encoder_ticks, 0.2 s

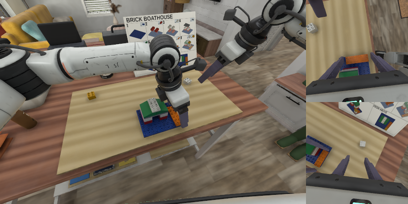R joints 87 59 -67 102 -91 88 9, 527 -265 120, 31 20 -93, 55 -83 0, 60. L joints 91 5 -86 94 -92 77 13, 406 -122 43, 7 -28 -96, -97 -24 0, 108. Torso joints 366. Base. Camera 148 -6 404, 66 -5 -75, -8 -100 0
3033,2716,1281,3209,1007,3048,2152,60,3087,2108,1066,3114,1000,2926,2195,108,366,0,0,2048

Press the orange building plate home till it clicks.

3033,2717,1281,3209,1007,3048,2151,60,3098,2100,1073,3101,1013,2941,2189,69,366,0,0,2048
